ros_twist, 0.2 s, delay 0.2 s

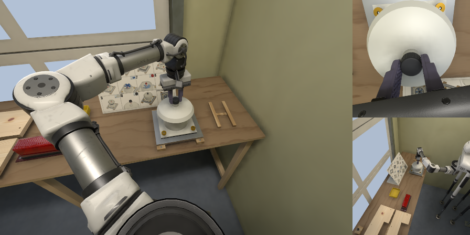R 750 -49 183, 1 0 -100, -28 96 0, 30. Base. Camera 249 -7 606, 68 -6 -73, -9 -100 0

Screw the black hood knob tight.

twist: {linear: {x: 0.000, y: 0.000, z: 0.000}, angular: {x: 0.00, y: 0.00, z: -2.03}}
gripper: {position: 0.025}
cmd_vel: {linear: {x: 0.000, y: 0.000}, angular: {z: 0.00}}
